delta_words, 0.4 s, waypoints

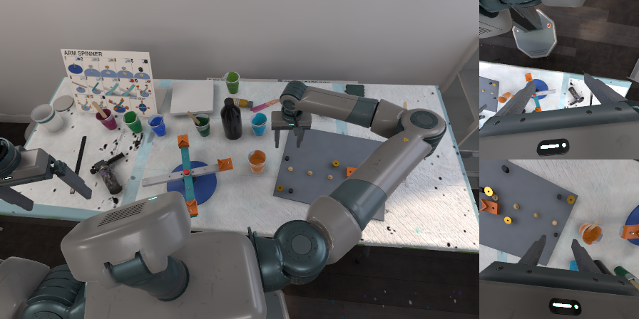R 115 928 615, -1 100 1, -100 -1 3, 67. L -472 614 277, 0 100 0, -98 0 -18, 128. Base. Camera 1098, -6 86 51, 100 7 0

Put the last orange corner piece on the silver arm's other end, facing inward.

R right 176 down 3 near 36 cw 6 L right 0 tipaway 0 B500500500
